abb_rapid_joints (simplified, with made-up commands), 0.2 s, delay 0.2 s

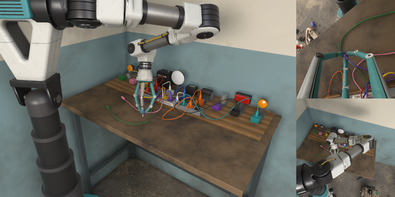R joints 72 70 -107 126 82 -78 57, 297 -319 44, -36 1 -93, 93 -1 -36, 9, tips 0 -12 199, 9 5 198, -10 5 199. Torso joints 458. Base. Camera -655 -488 608, 88 13 -46, 14 -99 -1
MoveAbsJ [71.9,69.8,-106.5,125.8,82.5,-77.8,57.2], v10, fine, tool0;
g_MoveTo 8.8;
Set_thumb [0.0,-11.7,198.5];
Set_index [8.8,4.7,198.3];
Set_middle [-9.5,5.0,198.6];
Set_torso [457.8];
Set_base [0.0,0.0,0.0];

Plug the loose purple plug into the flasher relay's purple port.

MoveAbsJ [72.7,70.4,-105.8,126.5,83.6,-79.0,57.2], v20, fine, tool0;
g_MoveTo 0.0;
Set_thumb [0.0,-1.6,194.5];
Set_index [-5.1,-2.5,192.3];
Set_middle [5.4,-3.1,192.5];
Set_base [0.1,0.0,0.0];
